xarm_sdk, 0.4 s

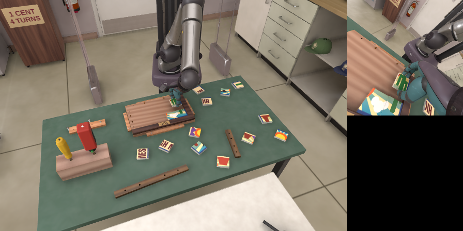R 376 23 897, 0 0 -100, -95 -31 0, 43, tips 16 18 124, 24 77 126, 7 77 125, -10 43 56, -22 42 51. Base. Camera 1212 -4 1675, -69 1 -73, 2 100 0
arm.set_servo_cartesian([376.3, 23.1, 897.4, -179.9, 0.1, -72.2])
arm.set_gripper_position(384)
arm.move_thumb(16.1, 18.5, 124.5)
arm.move_index(23.8, 76.8, 125.7)
arm.move_middle(6.6, 76.7, 125.2)
arm.move_ring(-9.9, 42.9, 55.7)
arm.move_little(-21.8, 41.7, 50.6)
base.move(0.0, 0.0, 0.0)

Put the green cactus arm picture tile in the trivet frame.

arm.set_servo_cartesian([375.1, 28.1, 880.9, -179.9, 0.1, -72.2])
arm.set_gripper_position(252)
arm.move_thumb(17.1, 32.4, 122.3)
arm.move_index(23.2, 70.6, 124.9)
arm.move_middle(6.4, 70.4, 123.7)
arm.move_ring(-10.2, 42.3, 56.0)
arm.move_little(-21.1, 40.9, 51.2)
